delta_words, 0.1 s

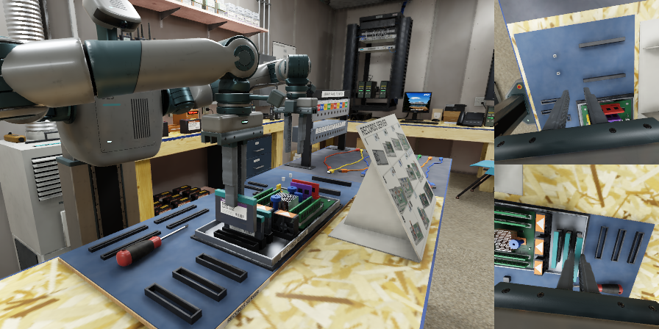R -24 205 541, 0 100 0, -58 0 -81, 10. L 155 185 945, 0 100 0, 81 0 -58, 33. Camera 325, 0 24 97, 100 0 0

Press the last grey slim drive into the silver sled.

R down 7 close 10 L away 1
